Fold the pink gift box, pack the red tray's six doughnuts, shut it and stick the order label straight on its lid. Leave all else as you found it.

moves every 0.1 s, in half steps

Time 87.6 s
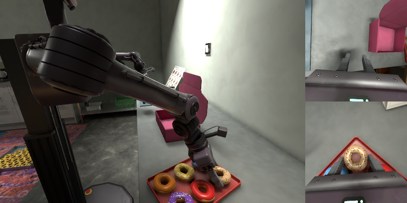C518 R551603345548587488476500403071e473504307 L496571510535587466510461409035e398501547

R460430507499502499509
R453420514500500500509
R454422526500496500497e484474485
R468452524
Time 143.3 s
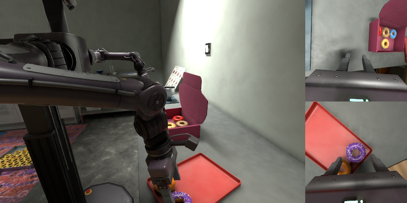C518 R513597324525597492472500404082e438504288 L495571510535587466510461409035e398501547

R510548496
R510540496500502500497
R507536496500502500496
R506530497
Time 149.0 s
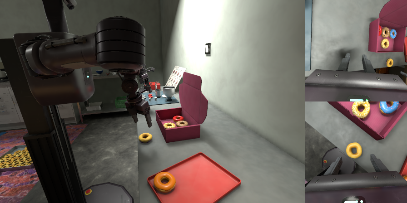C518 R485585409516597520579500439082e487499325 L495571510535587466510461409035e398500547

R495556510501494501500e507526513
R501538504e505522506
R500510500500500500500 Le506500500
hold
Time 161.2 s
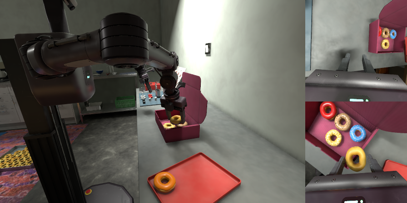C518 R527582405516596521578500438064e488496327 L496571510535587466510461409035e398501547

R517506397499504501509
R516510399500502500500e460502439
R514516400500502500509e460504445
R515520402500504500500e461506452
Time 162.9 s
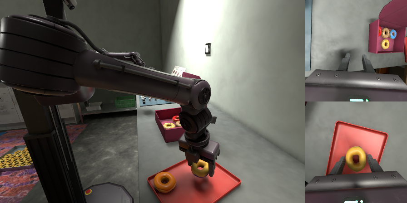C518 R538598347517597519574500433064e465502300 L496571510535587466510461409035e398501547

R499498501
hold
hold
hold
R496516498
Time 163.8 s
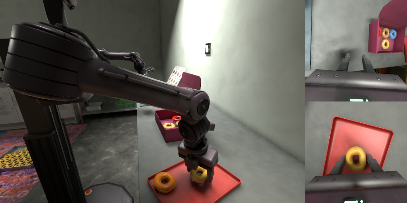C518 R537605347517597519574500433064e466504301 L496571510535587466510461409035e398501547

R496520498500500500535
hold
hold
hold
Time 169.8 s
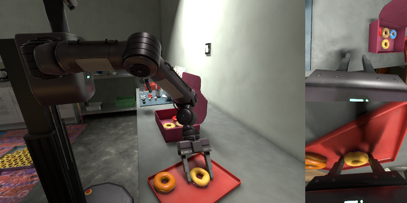C518 R537607345509579439599500514069e495503347 L496571510535587466510461409035e398501547

hold
hold
hold
R497500497
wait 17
R499500499500500500508
hold
hold
hold
hold
R499498499503500500500e501494504
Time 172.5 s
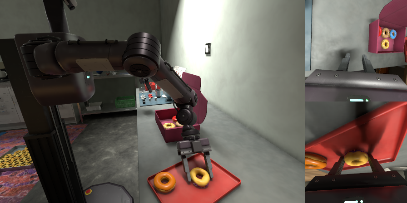C518 R537607345509579439599500514068e495504347 L496571510535587466510461409035e398501547

R499492501515500502500
R498484507529500505500
R497480508537500504508
R497484506537500504500
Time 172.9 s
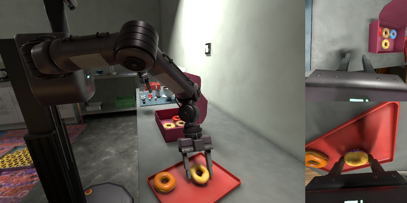C518 R537605347506589455599500514067e492498336 L496571510535587466510461409035e398501547

R497488506538500506500
R497492506538500506500
R498494504535500506500
R498494504535500506500
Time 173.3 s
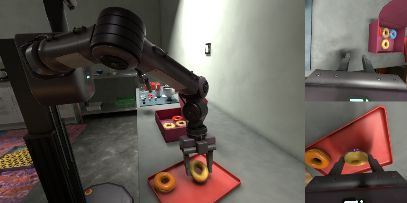C518 R537603348502598481599500514067e485496322 L496571510535587466510461409035e398501547

R497494503537500504500
R497492503537500504500
R496492504537500504500
R497494503537500504500
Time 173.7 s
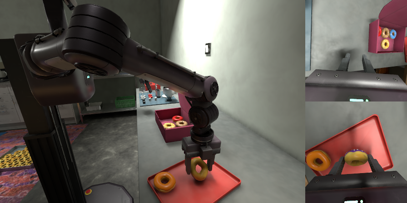C518 R537602349499600509599500514066e478497313 L496571510535587466510461409035e398501547

R498496504535500506508
R498496504535500506500
R498496504537500504500
R497498503537500504500
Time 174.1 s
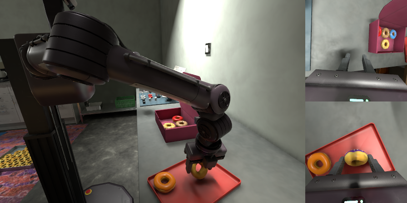C518 R537601350495594533599500514066e474501308 L496571510535587466510461409035e398501547

R496496501537502504500
R497496503535500506500
R497496503535500506500
R498496504537500504500
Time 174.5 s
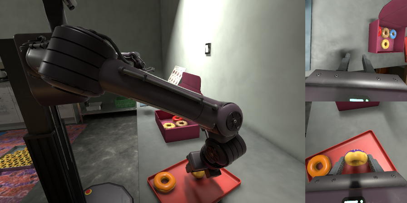C518 R536601351491579560599500514065e473505307 L496571510535587466510461409035e398501547

R497498503537500504500
R497498503537500504500
R497496503537500504500
R497496503535500506500e509536519
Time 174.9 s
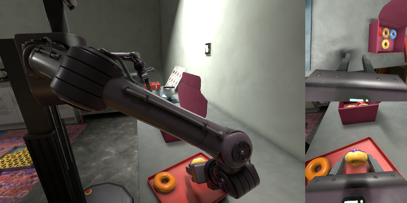C518 R536600351489559580599500514065e475513310 L496571510535587466510461409035e398501547

R497496503535500506500
R496496501534500504500
R496498501521502502500e498538513
R497498500507502502500
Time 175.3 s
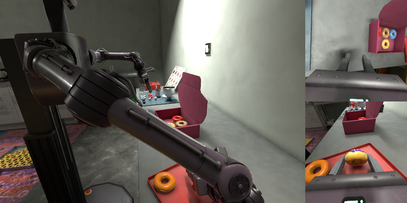C518 R536600352487539591599500514065e475521313 L496571510535587466510461409035e398501547

hold
hold
hold
hold
R497498503
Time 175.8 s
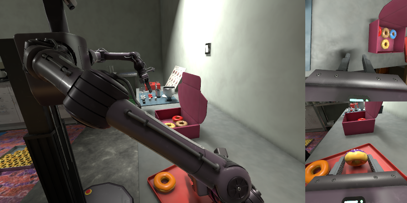C518 R536600351487539591599500513065e475521313 L496571510535587466510461409035e398501547

hold
R499496501
hold
hold
hold
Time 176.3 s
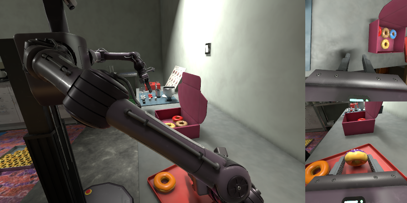C518 R536600352488539591599500513065e475521313 L496571510535587466510461409035e398501547

R497504500
R497508500
R497508497
R497506494
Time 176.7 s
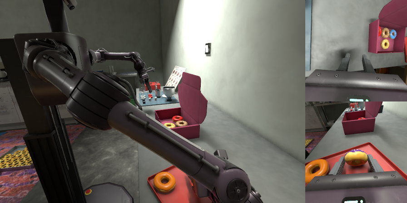C518 R536601351487539591599500514065e475522314 L496571510535587466510461409035e398501547

R498506491
R498506489
R499506487
R499506487497500500500
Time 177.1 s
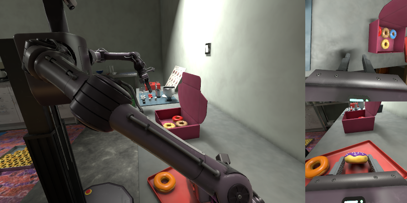C518 R537603349487539591599500513065e476524315 L496571510535587466510461409035e398501547

R499506487
R499504487496500498510
R499504490496500498503
R499504490493500498500
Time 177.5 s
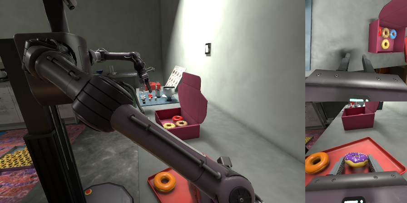C518 R537604346488542590599500513065e476525316 L496571510535587466510461409035e398501547

R498508489490500498500
R499508487487500498500
R500510489485500498500
R499510490482500498513
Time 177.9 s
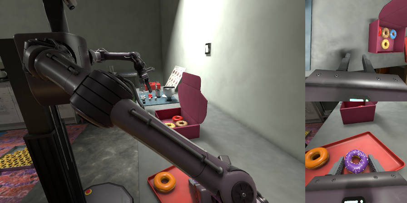C518 R537607344488551585599500514069e477522315 L496571510535587466510461409035e398501547

R497508494
hold
hold
hold
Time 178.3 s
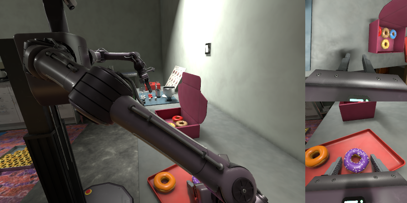C518 R537607343488554584599500514082e477520314 L496571510535587466510461409035e398501547

hold
R497500500499500499513
hold
hold
hold
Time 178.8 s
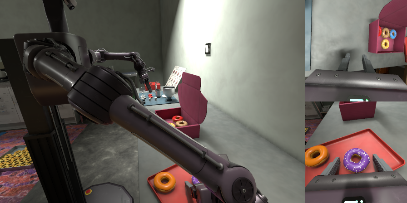C518 R537607343489554583599500513095e477520314 L496571510535587466510461409035e398501547

R499498501497500500500
R501486501485500498500
R499474499472502496500
R496470496469508499500
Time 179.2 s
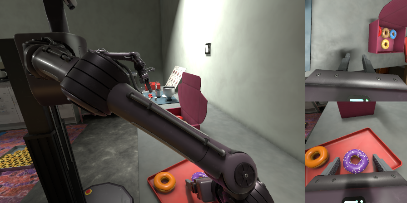C518 R538605343490564577599500513095e476512311 L496571510535588466510461409035e398501547

R496474496469518502497
R497478497472530504500
R496482496476538506500
R496484496477542508500
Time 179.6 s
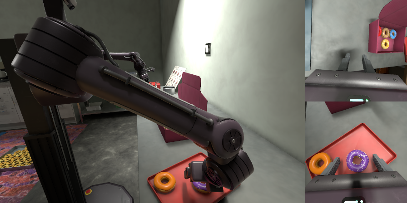C518 R537601342500577564600504495095e467503302 L496571510535587466510461409035e398501547

R496484496476544509500e462496473
R496484496476544509500e470500476
R495486494476544509497
R495484494476544509496
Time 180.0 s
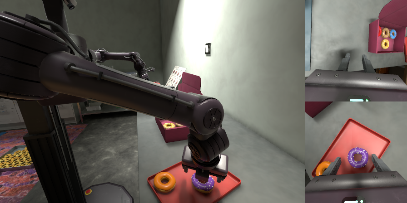C518 R537597341514589543590506457089e459502296 L496571510535587466510461409035e398501547

R493484493476544509500
R493484493476544509500
R492484494477540508500
R494488497487524504500
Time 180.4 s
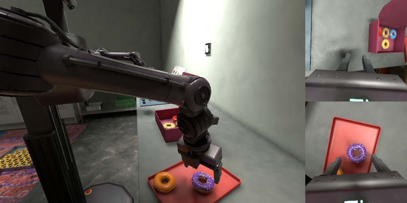C518 R535594339519596520571501429088e458500296 L496571510535587466510461409035e398501547

R497496500496508501500
R499500499
hold
hold
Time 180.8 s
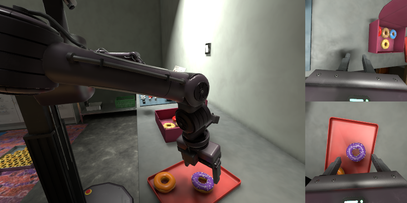C518 R535593339519597518568500427088e459500296 L496571510535587466510461409035e398501547

hold
R500518503500500500497
R505538506500500500496
R507542505
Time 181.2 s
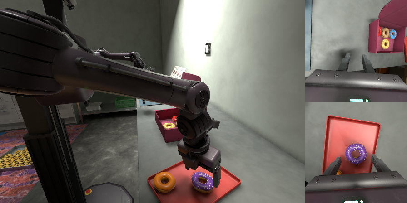C518 R536599340519597518568500427088e461501298 L496571510535587466510461409035e398501547

R506536503
R503530506
R503526506500500500497
R503524506
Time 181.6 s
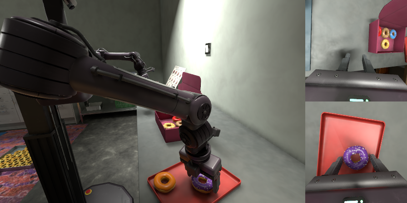C518 R538606341518597518568500427081e464503300 L496571510535587466510461409035e398501547

R503520503501500499497
R501512501
R500502500500500500497
R497498500
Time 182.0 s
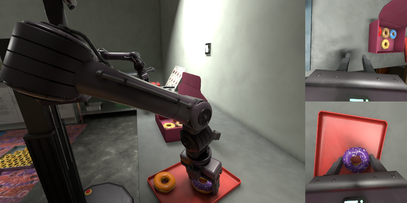C518 R538609341518597518568501427075e466504301 L496571510535587466510461409035e398501547

hold
R497498500499500499497
hold
hold
hold
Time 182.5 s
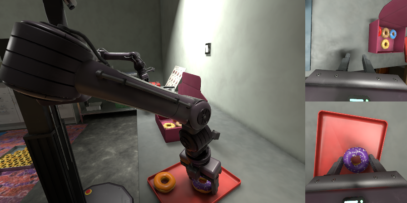C518 R538609341519597517568500427073e466504301 L496571510535587466510461409035e398501547

R499498499500500500497
R499498499500500500496
hold
R499498501
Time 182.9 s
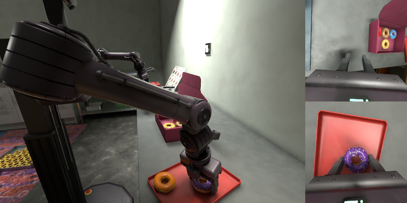C518 R538609341519597517568500427070e466504301 L496571510535587466510461409035e398501547

hold
R497498500500500500497
R497498500500500500496
R499498499500500500508
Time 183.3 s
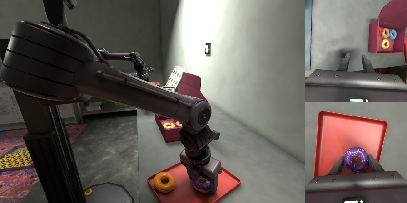C518 R538608341519597517568500427067e466504301 L496571510535587466510461409035e398501547

Re507496505
R497498500501500499497
hold
R497498500500500500496
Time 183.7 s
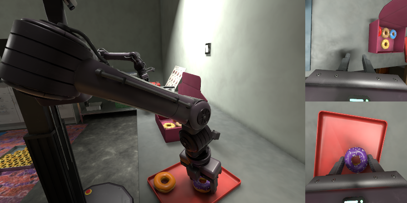C518 R538608341519597518568500427066e465503301 L496571510535587466510461409035e398501547

R500498500500500500508
hold
hold
hold
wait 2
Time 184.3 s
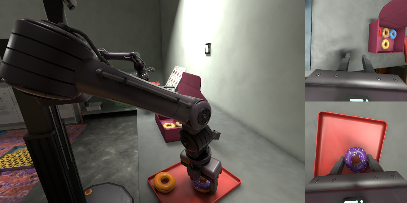C518 R538608341519597518568500427065e466503301 L496571510535587466510461409035e398501547

R497486500
R497470500
R497450500
R497436500
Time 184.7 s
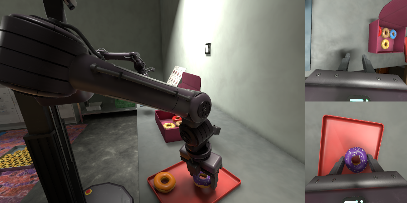C518 R538602341519596518568500427065e464502299 L496571510535587466510461409035e398501547

R497424503
R497420508
R493432525499498501500
R488450549e514482509
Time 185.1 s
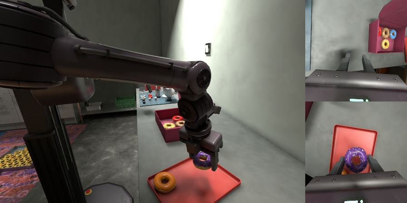C518 R537586344519597518568500427065e461499298 L496571510535587466510461409035e398501547

R483472573500496500500e525484518
R478488591500494500500e533488524
R474496602500494500500e542490534
R474496605501494501500
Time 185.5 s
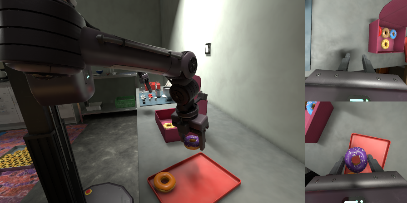C518 R534583360518597518571500429065e467495302 L496571510535587466510461409035e398501547

R474498605501494501500
R474498605501494499500
R473498604501494499500
R473498604500494500500
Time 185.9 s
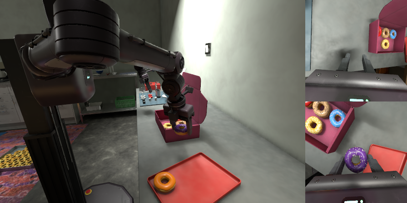C518 R528582387517597519574500433065e478494313 L496571510535587466510461409035e398501547

R474500602500494500500e551494570
R476498604501494499500e546492574
R476498604503494500500
R474498602500494500500
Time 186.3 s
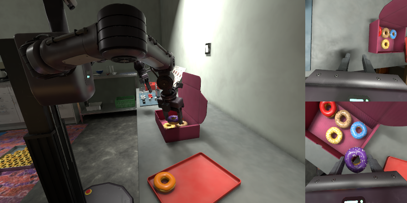C518 R523583410516597520577500436065e488493329 L496571510535587466510461409035e398501547

R474498602500494500500
R474498602500494500500
R474498602501494499500
R474498602501494499500
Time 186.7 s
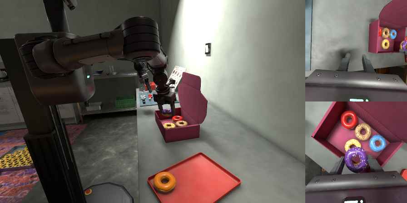C518 R518582434515597520580500440065e495494349 L496571510535587466510461409035e398501547

R474498602500494500500e507502599
R476496592500494500500e500498595
R485496555
R494498517
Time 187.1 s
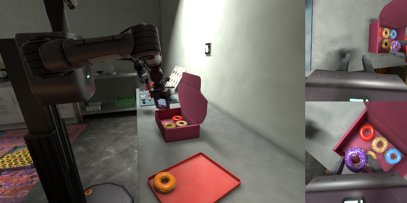C518 R513582453515597520582500443065e495494368 L496571511535587466510461409035e398500547

R499498496503500500500
hold
hold
hold
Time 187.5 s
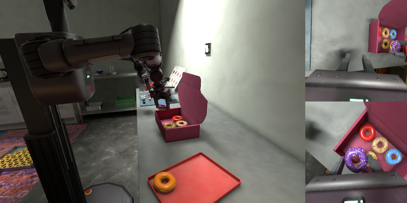C518 R514582453514597522582501443065e495495367 L496571510535587466510461409035e398500547

hold
hold
R500500494
hold
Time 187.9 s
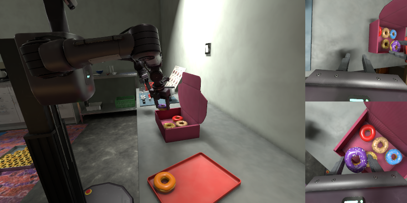C518 R514582453514597521582500443065e495495367 L496571510535587466510461409035e398500547

hold
hold
R504520507
R508542514
